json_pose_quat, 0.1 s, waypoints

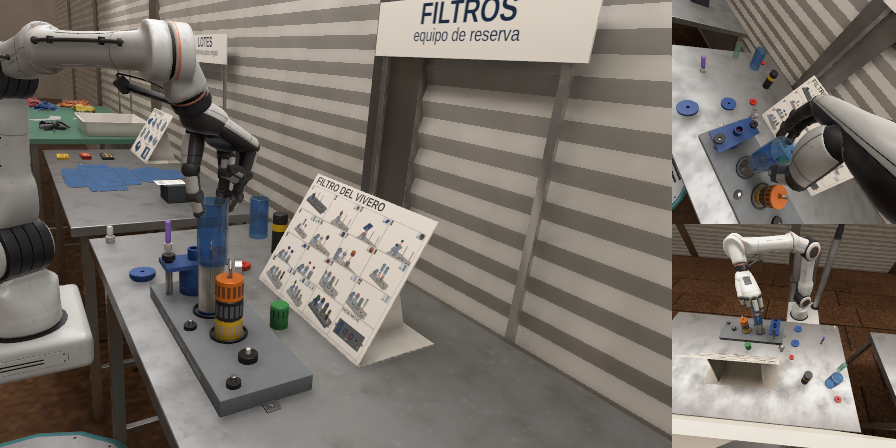R 383 -290 255, -1 -3 -100, 86 51 -2, 50, tips 21 28 176, 34 100 178, 9 101 178, -14 61 79, -31 59 72. Base. Camera 83 -1154 507, 53 79 -29, 84 -53 9
{"arm": {"position": [0.383, -0.290, 0.255], "rotation": [0.002, 0.497, 0.868, -0.014], "gripper": 0.050, "thumb": [0.021, 0.028, 0.176], "index": [0.034, 0.100, 0.178], "middle": [0.009, 0.101, 0.178], "ring": [-0.014, 0.061, 0.079], "little": [-0.031, 0.059, 0.072]}, "base": [0.000, 0.000, 0.000]}

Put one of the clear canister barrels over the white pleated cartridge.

{"arm": {"position": [0.384, -0.289, 0.221], "rotation": [0.002, 0.497, 0.868, -0.008], "gripper": 0.036, "thumb": [0.022, 0.047, 0.173], "index": [0.033, 0.090, 0.176], "middle": [0.008, 0.093, 0.176], "ring": [-0.015, 0.061, 0.079], "little": [-0.030, 0.059, 0.073]}, "base": [0.000, 0.001, 0.000]}
